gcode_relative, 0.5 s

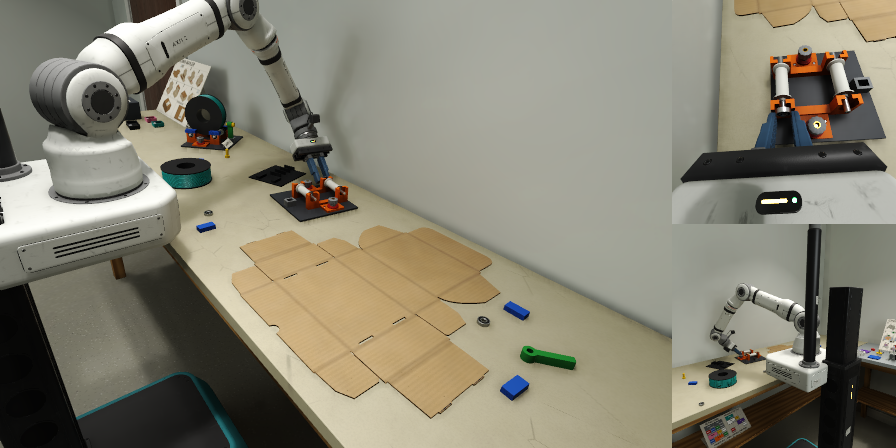R 628 65 861, -8 -71 -70, -100 10 1, 21. Base. Camera -55 -822 1294, 57 68 -46, 78 -62 5

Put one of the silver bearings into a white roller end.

G91 G1 X1.2 Y7.5 Z-1.3 A0.0 B0.0 C0.0 S35.6
